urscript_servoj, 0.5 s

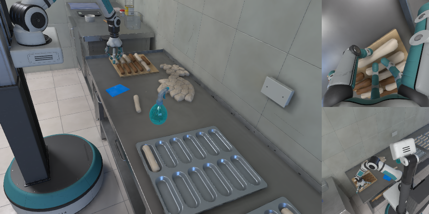R joints -34 50 96 0 35 35, 518 315 799, -1 0 -100, 100 -1 -1, 31, tips 0 -24 147, 112 -37 129, 14 19 147, -14 19 147, -113 -37 129. Torso joints 700. Base. Camera 131 -1169 1467, 39 72 -58, 90 -42 8
servoj([-0.6003, 0.8731, 1.6698, 0.0003, 0.6035, 0.6066])
rq_move(205)
set_thumb([0.000, -0.024, 0.147])
set_index([0.112, -0.037, 0.129])
set_middle([0.014, 0.019, 0.147])
set_ring([-0.014, 0.019, 0.147])
set_little([-0.113, -0.037, 0.129])
set_torso([0.700])
set_base([0.000, 0.000, 0.0000])

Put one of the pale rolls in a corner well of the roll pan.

servoj([-0.6008, 0.8925, 1.6643, 0.0004, 0.5885, 0.6069])
rq_move(212)
set_thumb([0.000, -0.020, 0.147])
set_index([0.113, -0.037, 0.129])
set_middle([0.012, 0.016, 0.147])
set_ring([-0.012, 0.016, 0.147])
